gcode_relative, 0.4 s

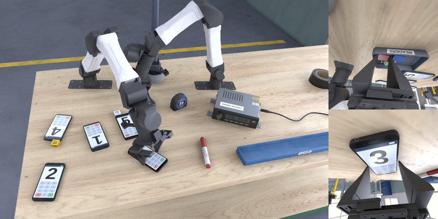R 500 -32 14, 31 37 -87, -77 64 0, 75. L 147 -60 20, 12 -35 -93, 94 33 0, 31. Camera 1097 -57 765, -74 8 -66, 6 100 6

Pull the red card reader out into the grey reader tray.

T1 G91 G1 X-8.7 Y-8.6 Z17.7 A-0.5 B1.0 C-2.9 S75.0
T2 G91 G1 X-0.7 Y4.3 Z13.9 A1.0 B0.1 C-0.4 S30.8
